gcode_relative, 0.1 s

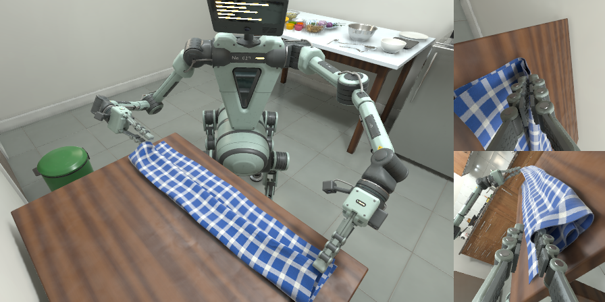R 468 -348 812, 58 79 -18, 22 -36 -90, 19. L 895 115 833, 57 -59 -57, 40 -41 82, 2. Camera 1164 -86 1339, -77 1 -63, -1 100 2

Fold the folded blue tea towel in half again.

T1 G91 G1 X-0.6 Y-0.1 Z0.1 A-0.6 B-0.6 C-1.7 S18.6
T2 G91 G1 X0.0 Y0.0 Z0.0 A0.0 B0.0 C0.0 S0.0
